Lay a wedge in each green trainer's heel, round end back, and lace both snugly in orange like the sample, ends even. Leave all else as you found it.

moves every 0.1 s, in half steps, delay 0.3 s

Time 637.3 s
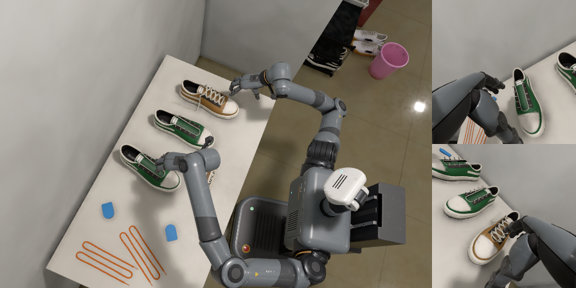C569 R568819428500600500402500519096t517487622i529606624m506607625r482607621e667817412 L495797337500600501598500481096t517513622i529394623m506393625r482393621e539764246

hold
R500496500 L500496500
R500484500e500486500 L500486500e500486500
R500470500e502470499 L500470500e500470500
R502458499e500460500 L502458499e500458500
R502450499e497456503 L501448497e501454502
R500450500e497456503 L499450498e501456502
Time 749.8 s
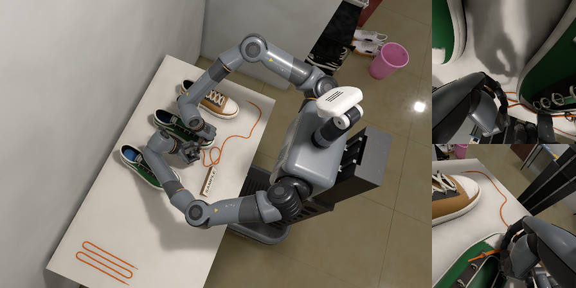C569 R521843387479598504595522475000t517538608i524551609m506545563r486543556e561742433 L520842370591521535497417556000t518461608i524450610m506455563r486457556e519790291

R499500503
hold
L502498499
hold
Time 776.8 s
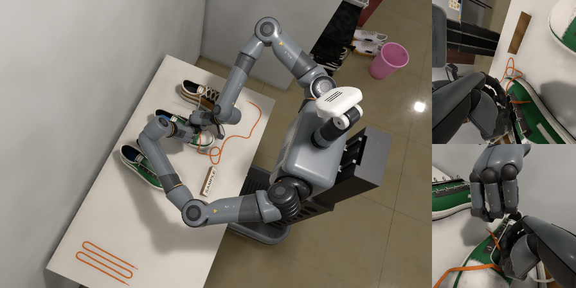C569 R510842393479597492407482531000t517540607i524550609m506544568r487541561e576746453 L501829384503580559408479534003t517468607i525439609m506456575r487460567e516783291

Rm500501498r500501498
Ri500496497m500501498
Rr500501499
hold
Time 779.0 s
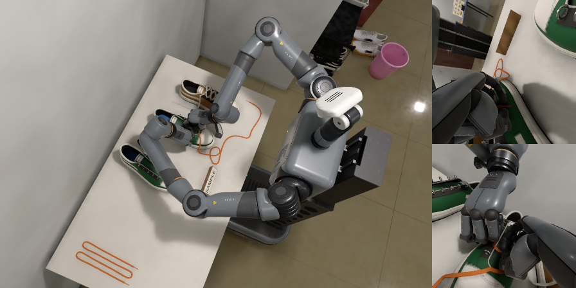C569 R510842394479597493407482531000t516541607i524550609m506545563r486543557e576746453 L500843385506586551410483539000t517465607i525443609m506456575r487460567e516786299

Li499505500
R502498499 Lt500497500
R504482500498500501500 Lt500496500i499505499
R510466503496504500500 L499498498
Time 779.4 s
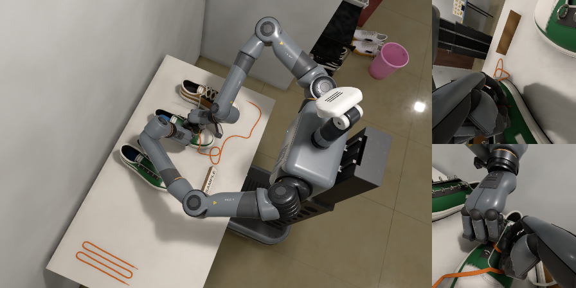C569 R510842394479597493407482531000t516541607i524550609m506545563r486543557e576746453 L500843385506586551410483539000t517462608i524448609m506456575r487460567e516786299

R515466501487512501500 L498490494506506504500t500495499
R523472498479518502500 L495482491513514512500t501499499i500501499
R528480495471524503500 L487484490521524522500t501496498i500504497m500500499r500500499
R529484493467530504500t501503499i500498499 L486486491528532528500t501494497i499506496m500500497r500500497
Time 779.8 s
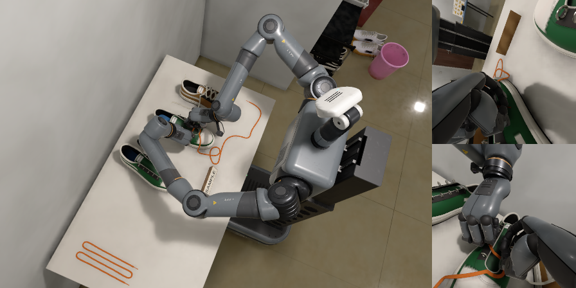C569 R511836394478597489408483536000t516541607i524550609m506545563r486543557e579743456 L500843384506585552411481541000t517461609i524450610m506456575r487460567e516786298

R529486493465532505500t501502499i500499499m500500502r500499501 L484486493531536529500t501494497
R527488492467528504500m500499503r500499503 L486484497531536531500m500500497r500500497
R518492495479518502500t501501499m500499504r500499503 L487480499532536533500m500500497r500500497
Rr500499503 L487478501531534531500m500500497r500500497
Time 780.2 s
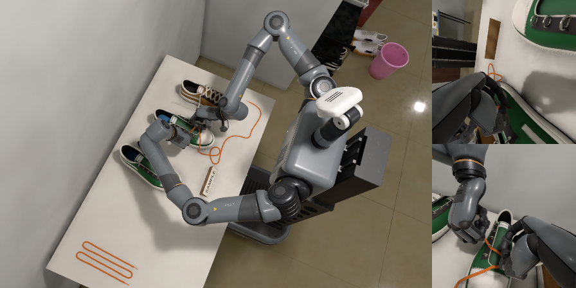C569 R517832392471591472418492557000t516541607i524550609m506545564r486543557e585746461 L497839383504575567427457553000t517461608i524450609m506456573r487460564e516784290

Rm500500502 L488476502531534531500m500500497r500500497
L491478504531536531500m500500497r500500497
Rm500500501 L493476505531536531500m500500497
L497474508533536530500m500500497r500499497
